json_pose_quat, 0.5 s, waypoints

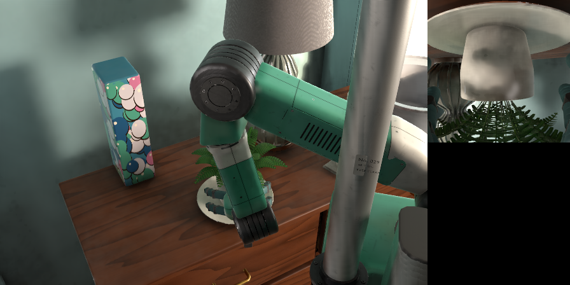R 248 400 72, 78 34 -53, -40 92 0, 126, tips 19 -74 147, 18 74 146, -18 74 147, -18 -74 147. Camera -549 175 854, 76 27 -60, 30 -95 -4
{"arm": {"position": [0.248, 0.400, 0.072], "rotation": [0.476, -0.178, 0.855, 0.101], "gripper": 0.126, "thumb": [0.019, -0.074, 0.147], "index": [0.018, 0.074, 0.146], "middle": [-0.018, 0.074, 0.147], "ring": [-0.018, -0.074, 0.147]}}

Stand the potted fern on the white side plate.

{"arm": {"position": [0.158, 0.361, 0.095], "rotation": [0.427, -0.182, 0.881, 0.088], "index": [0.018, 0.074, 0.147]}}
